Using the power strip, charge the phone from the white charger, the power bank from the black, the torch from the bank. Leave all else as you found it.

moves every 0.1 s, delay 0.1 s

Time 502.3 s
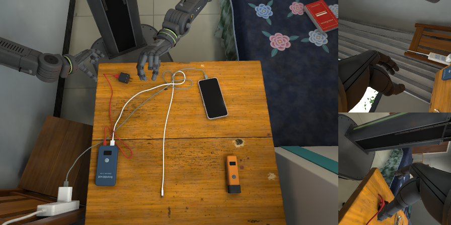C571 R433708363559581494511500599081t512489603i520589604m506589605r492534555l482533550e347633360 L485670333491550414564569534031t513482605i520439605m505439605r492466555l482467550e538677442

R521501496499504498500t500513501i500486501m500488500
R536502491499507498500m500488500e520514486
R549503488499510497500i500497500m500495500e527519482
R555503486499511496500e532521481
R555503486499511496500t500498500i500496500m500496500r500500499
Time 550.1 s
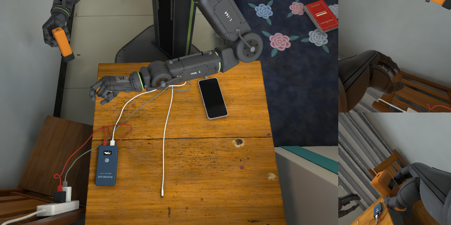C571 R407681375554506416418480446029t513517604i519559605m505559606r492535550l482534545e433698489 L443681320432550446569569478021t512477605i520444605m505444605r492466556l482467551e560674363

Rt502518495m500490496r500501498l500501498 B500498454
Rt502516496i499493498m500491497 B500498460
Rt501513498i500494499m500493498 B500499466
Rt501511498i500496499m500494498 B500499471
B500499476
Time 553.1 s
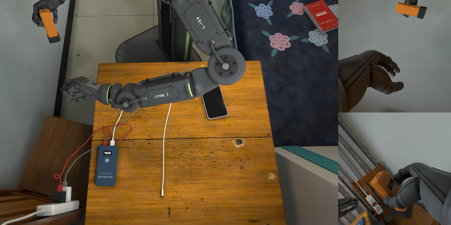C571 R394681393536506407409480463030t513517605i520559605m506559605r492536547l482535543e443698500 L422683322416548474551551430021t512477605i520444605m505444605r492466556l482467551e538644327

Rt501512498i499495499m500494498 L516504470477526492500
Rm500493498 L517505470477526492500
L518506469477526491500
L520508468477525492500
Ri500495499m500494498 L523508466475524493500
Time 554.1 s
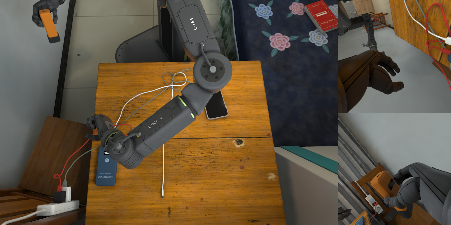C571 R394681393536506407409480463030t513517605i520559605m506559605r492536547l482535543e443698500 L440689295415552499492485402021t512477605i520444605m505444605r492466556l482467551e527642320

Rt501511498 L522506472479517499500e487483491
Rt501514497i499495499 L520505474481516500500e487474490
Rm500493498 L521504474482515500500e487472490
L524505472481515500500e488473492
Rt501514497 L528506468478517499500e487476493
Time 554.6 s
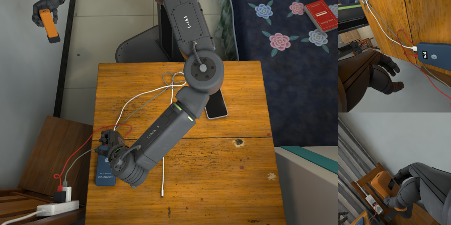C571 R394681393536506407409480463029t513517604i519559605m506559605r492536547l482535543e443699500 L448692283415553505470459414021t512477605i520444605m505444605r492466556l482467551e521635317

Rm499493498e501500499 L530507465476519498500e485480494
L531507464475521497500e485484494
L531506466475523495500e485488494
L531506470476525492500e487491496
L529505475478526490500e489493497
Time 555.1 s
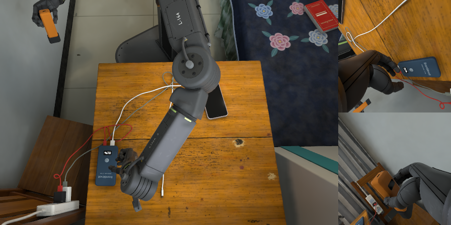C571 R394681393536506407409480463029t513517604i519559605m505559605r492536547l482535543e443699500 L460695269419557510448437443021t512477605i520444605m505444605r492466556l482467551e516628315

L527506480480526487500
L525506483481526486500
L524506485481527485500
L524506486481527484500
L524506486481527484500
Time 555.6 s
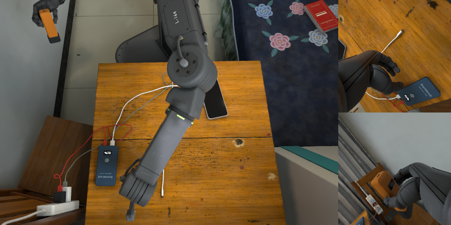C571 R394681393536506407409480463029t513517604i519559605m505559605r492536547l482535543e443698500 L472698261435574520424437484021t512477605i520444605m505444605r492466556l482467551e513626314

L524506487481527484500
L523506487481527485500
L524506487481526485500
L524506487481525485500
L524508490481521483500
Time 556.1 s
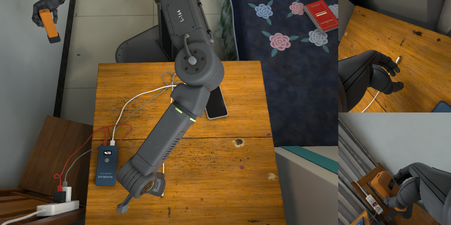C571 R394681393536506407409480463029t513517604i519559605m505559605r492536547l482535543e443698500 L483701255460590518415457529021t512477605i520444605m505444605r492466556l482467551e517625315

L522513495482509482500
L520517502484495481500
L515519507487482484500
L511519511490475486500
L507517512491472488500
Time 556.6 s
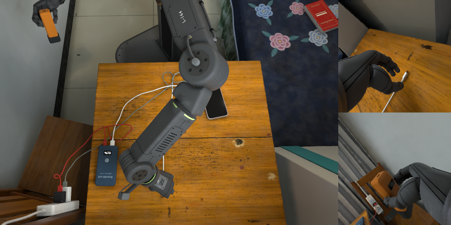C571 R394681393536506407409480463029t513517604i519559605m505559605r492536547l482535543e443698500 L491708254484599498408486536021t512477605i520444605m505444605r492466556l482467551e520626316

L506515512493474490500
L505512510494478492500
L504509508496484495500
L502505505498490497500
hold
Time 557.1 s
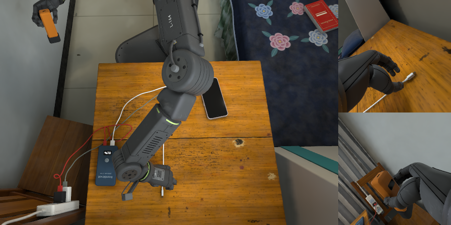C571 R394681393536506407409480463029t513517604i519559605m505559605r492536547l482535543e443698500 L494714257498599487400499507021t512477605i520444605m505444605r492466556l482467551e511628313

hold
hold
hold
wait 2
L500498502
hold
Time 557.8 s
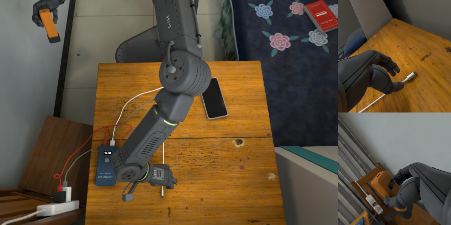C571 R394681393536506407409480463029t513517604i519559605m505559605r492536547l482535543e443698500 L494714257499599487400500504021t512477605i520444605m505444605r492466556l482467551e509629313

hold
hold
L500505493502498500500
L500511485503496500500
L500517484503496500500
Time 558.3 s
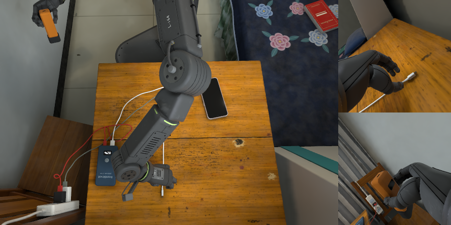C571 R394681393536506407409480463029t513517604i519559605m505559605r492536547l482535543e443698500 L494714257499599487400500504021t512477605i520444605m505444605r492466556l482467551e509629313

L499519488503497500500
L500514494
L500508498
hold
hold
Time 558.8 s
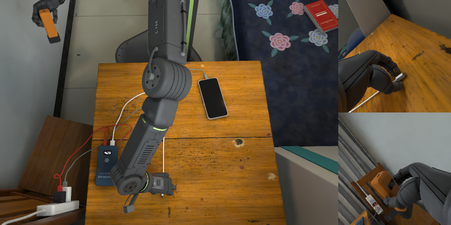C571 R394681393536506407409480463029t513517604i519559605m505559605r492536547l482535543e443698500 L494720252500600491400500500020t512477605i520444605m505445605r492466556l482467551e499636313

hold
Lm500499501
Lt501495500i500504500m500504501
hold
Lt500495500i500504500
Lt500495500i500504500m500505500
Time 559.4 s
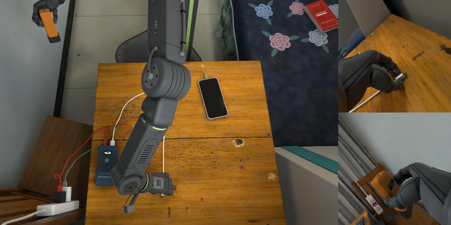C571 R394681393536506407409480463029t513517604i519559605m505559605r492536547l482535543e443698500 L494720252500600491400500500017t512475605i520446605m505445605r492466556l482467551e498636313

Lt500496500i500504500
Lt500495500i500505500m500504500
Lt500495500i500505500m500504501
Lt500495500i499505500m500504501
Lt500499500i499500500m500504501
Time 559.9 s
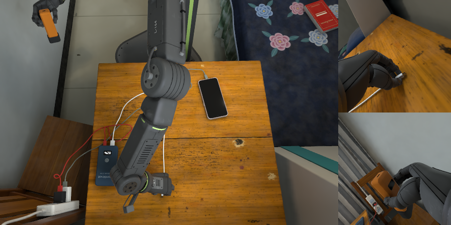C571 R394681393536506407409480463029t513517604i519559605m505559605r492536547l482535543e443698500 L494720252500600491400500500004t513469605i521452606m505452605r492466556l482467551e498636313

Lt502482493i498507497m499506497r500500498l500500499
Lt504467482i497515492m499512492l501500498
Lt507459471i495521488m499517488r500500497
Lt506461473i494520490l501500498
Rt500514497m500492497 Lt507460473i492518491m498519489r500500498l500500498
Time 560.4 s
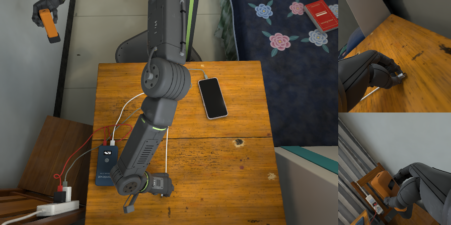C571 R394681393536506407409480463029t513517604i519559605m505559605r492536547l482535543e443698500 L494720252500600491400500500000t513466604i523456604m506453604r492466554l482467549e498636313

Lt507461473i494520490r500500498l500500498
Li495522489r500500498l500500498
hold
Lr500500498l500499498
Re496499502
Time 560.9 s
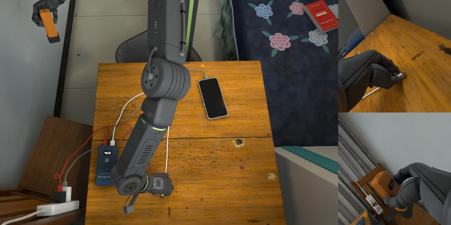C571 R394681393536506407409480463029t512517604i519559605m506559605r492536547l482535543e443698500 L494720252500600491400500500000t512465604i520454606m505453604r492466551l482467546e498636313

Re479495515
Re461489526 Li495522488r500499498l500499498
Re452485530
Re455484526
Re463485519
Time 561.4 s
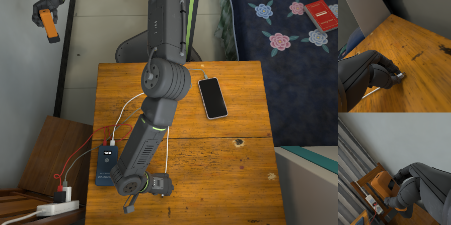C571 R394681393536506407409481463029t512517604i519559605m506559605r492536547l482535543e434696506 L494720252500600491400500500000t512465604i520454606m505453604r492466548l482465543e498636313

Re472488513 Lr499499499
Re479491509
Re484493506
Rt502515497
Re490495503
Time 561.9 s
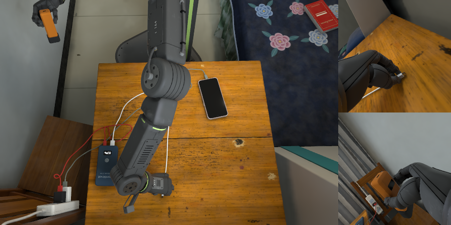C571 R394681393536506407409480464029t512517604i519559605m506559605r492536547l482535543e423691512 L494720252500600491400500500000t512465604i520454606m505453604r491465547l482465543e498636313

hold
Re490495503
hold
Re491496502
hold
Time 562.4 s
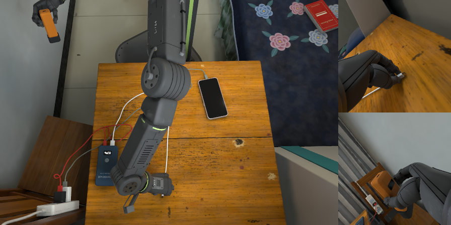C571 R394681393536506407409480463029t513517604i519559605m506559605r492536547l482535543e420690513 L494720252500600491400500500000t512465604i520454606m505453604r491465547l482465543e498636313

Re491496502
R506501495501500499500 L501493504
R513503486503500499500 L500483508500500501500
R524506475505499498500e488504480 L499475512501501507500
R533508465507499498500 L498474514504502514500
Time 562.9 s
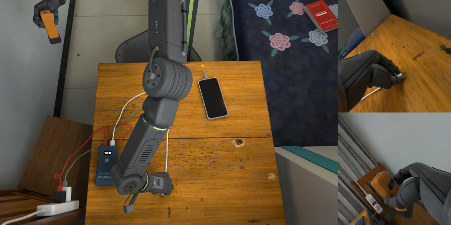C571 R395681391536507407409482463029t513517604i519559605m506559605r492536547l482535543e417689513 L494719253500600491400500500000t512465604i520454606m505453604r491465547l482465543e500634313

R540510457509499497500 L497477515506503522500
R545512452511499496500 L496482514508504526500
R547513449512499496500e496514445 L495485514508504529500
R549513448512498496500e502513441 L494486514509504530500
R550514447512498497500e509512439 L494486514509505531500
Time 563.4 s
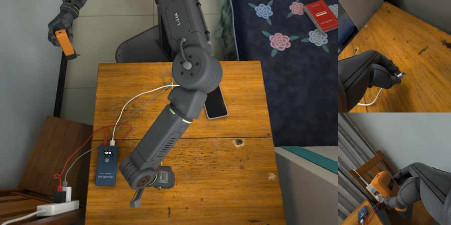C571 R410686374538516409409490461029t513517604i519559605m506559605r492536547l482535543e415694497 L492711258473596499404473502000t512465604i520454606m505453604r491465547l482465543e518627315

R550514448511498497500e514510438 L494487513509505531500
R551517449509498498500e521508441 L494487513508505531500
R551519451506499498500e530506446 L495488513508504531500
R549520456e537505453 L494488514509504531500
R545520462 L494488514509504531500
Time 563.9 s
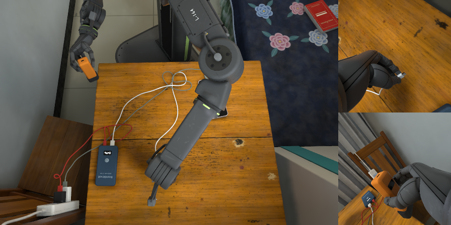C571 R430693353540526412409500458029t513517604i519559605m506559605r492536547l482535543e421698473 L488705264436576513424436502000t512465604i520454606m505453604r491465547l482465543e532628320

R534522473 L492487516508505531500
R521524484e522500485 L489485520505504531500
R511520494e509500493 L483481531500502528500
R504513499e502499497 L477476543494499523500
Re500500498 L472472554489497518500
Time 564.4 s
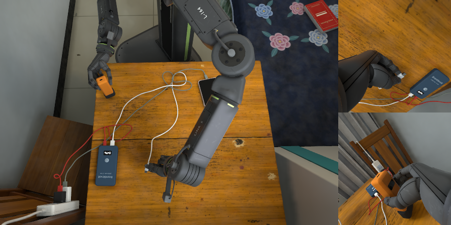C571 R442702342540527413409501458029t513517604i519559605m506559605r492536547l482535543e433699463 L483699271412542523456410499000t512465604i520454606m505453604r491465547l482465543e539629325

L469469559485495514500
R500500501501500500500 L468468561483494512500
L467468561483494511500
L467468562487493511500e526487533
L467469562493492511500e518486525
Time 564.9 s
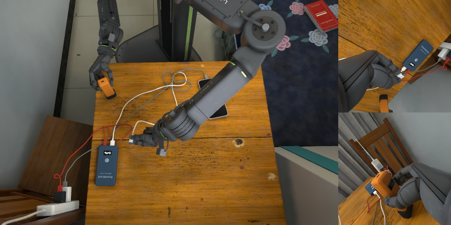C571 R443704342541527413409501458029t513517604i519559605m506559605r492536547l482535543e432699463 L471688292404527510474404515000t512465604i520454606m505453604r491465547l482465543e557628342

L471474555504491511500e512491516
L477482544515491509500
L483489533524492508500
L487494526528492506500
L489495522530493506500
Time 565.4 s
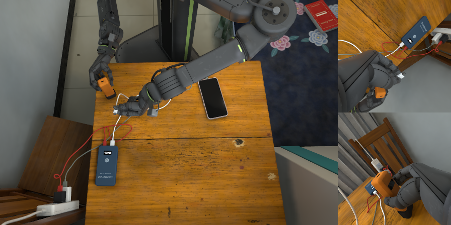C571 R443704342541528413409501458029t513517604i519559605m506559605r492536547l482535543e432699463 L460679311401515499485401506000t511465604i520454606m505453605r491465547l482465543e562624348

L490496521530493505500
L491496520531493505500
L491496520531493505500e497511497
L491496520530493505500
L490495520530493505500
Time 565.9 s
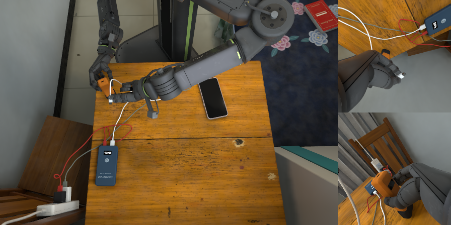C571 R443704342540528413409501458029t513517604i519559605m506559605r492536547l482535543e432699463 L456677319401509493494407463000t511465604i520454606m505453605r491465547l482465543e561626346

L490495520530493505500
L490495520530493505500
L491495520530493505500
L491495520530493505500
L491495520530493505500
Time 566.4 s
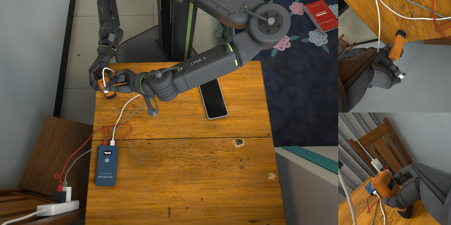C571 R443704342540528413409501458029t513517604i519559605m506559605r492536547l482535543e432699463 L452675327401507486505430428000t511465604i520454606m505453605r491465547l482465543e560629346

L490496520530493505500e499514501
L490496520530492505500t509461473m499519488r500499500
L491495520530492505500
L491495520530493505500
L491495520530493505500
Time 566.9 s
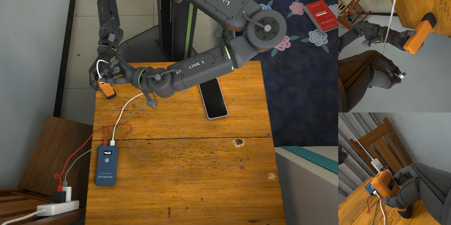C571 R443704342541528413409501458029t513517604i519559605m506559605r492536547l482535543e432699463 L449674333403508479517462409000t512465604i520454606m505453604r491464547l482465543e560634346

L491501518528493505500
L492509516525494504500
L495518512518496503500
L498523507e488499484
L499520504e487487478
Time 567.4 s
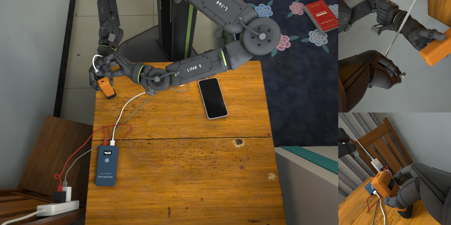C571 R443704342540528413409501458029t513517604i519559605m506559605r492536547l482535543e432699463 L445676341404511473528503404000t512465604i520454606m505453604r491464547l482465543e559641347

Le489486481
L500506501
hold
hold
hold
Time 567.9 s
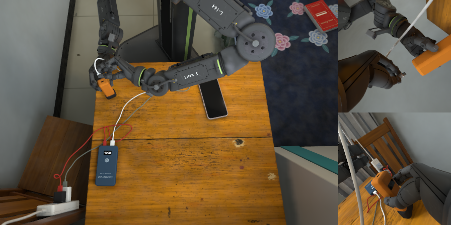C571 R443704342540528413409501458029t513517604i519559605m506559605r492536547l482535543e432699463 L445681341404512473528507404000t512465604i520454606m505453604r491464547l482465543e556638342

hold
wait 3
R499500501499500500500 L500501501500499500500e498497497
R499500501499500501500 L500504501500498500500e495494493
R499500501498500501500 L499507501500498500500e492491488
L499509500500497500500e490488485
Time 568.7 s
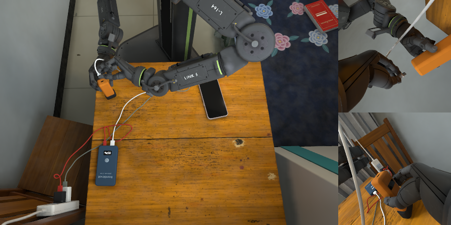C571 R442704342540527413409501458029t513517604i519559605m506559605r492536547l482535543e433699463 L445681341405512472529507404000t512465604i520454606m505454604r491464547l482465543e556637341

R500500500498500501500 L499509500500497501500e487488483
R500500500e497500499 L499509500500497500500e487489484
R500500500499500501500e493499498 L499508500500497500500e488492487
R500500501499500501500e491499498 L500506500e491494490
L500504501499498500500
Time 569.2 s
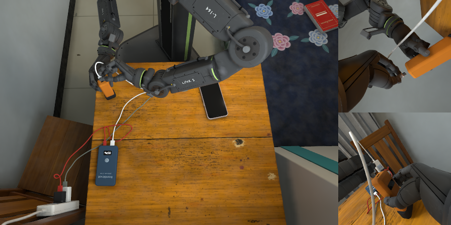C571 R442704341540526412409498458029t513517604i519559605m506559605r492536547l482535543e432699463 L445685341406511469532507406000t512465604i520454606m505454604r491464547l482465543e551633335

R500500501
R500500501
hold
hold
L500500501
L500501501
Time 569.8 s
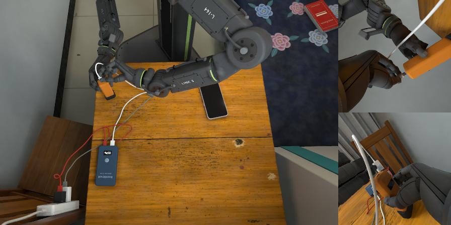C571 R442704341540526412409498458029t513517604i519559605m506559605r492536547l482535543e431699463 L445686341406511467534507406000t512465604i520454606m505454604r491464547l482465543e550632333

L500502501
L500503501
L500503501
L500503501
L500503501
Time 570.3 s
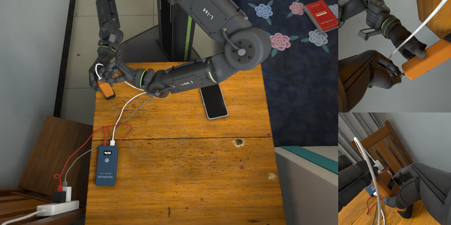C571 R442704341540526412409498458029t513517604i519559605m506559605r492536547l482535543e431699463 L445687341406511467534507406000t512465604i520454606m505454604r491464547l482465543e548632332

L500503501t506464477i495520490m499517490e491496492
Lt507461473i495522488m498519488e493496494
Rt499514497i500495499
hold
hold
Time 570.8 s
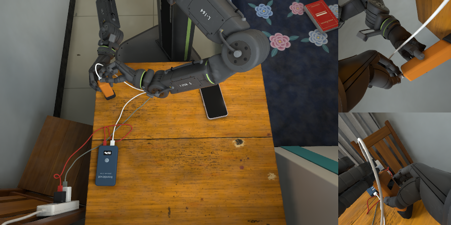C571 R442704341540526412409498458029t513517604i519559605m506559605r492536547l482535543e431699463 L445688341406511467534507406000t511465604i520454606m505453605r491464547l482465543e546631330

hold
hold
L500502500
L500503499e496498496
L501504499e495497495
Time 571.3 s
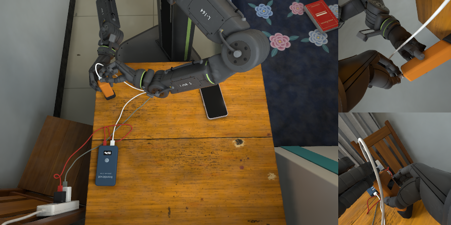C571 R442704341540526412409498458029t513517604i520559605m506559605r492536547l482535543e431698463 L445688341406511467534507406000t511465604i520454605m506453605r491464547l482465543e546631330

L501505499e493497494
L501505499e494498495
L501506498e493498494
Rt500513497
L501506498
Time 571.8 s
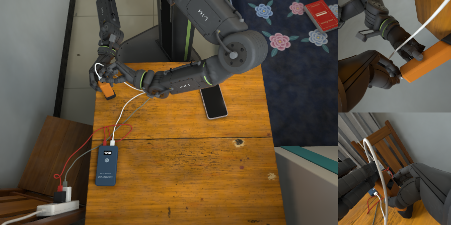C571 R443704341540526412409498458029t513517604i520560605m506559605r492536547l482535543e431699462 L445689341406510467533507406000t508465604i520456605m506452605r491464547l482465543e544630328

Rt500512497i500496499 Lt512462474i495519490m498522487
hold
Lm498523486
Rt499514497i499495499
Rt499516496i499494499
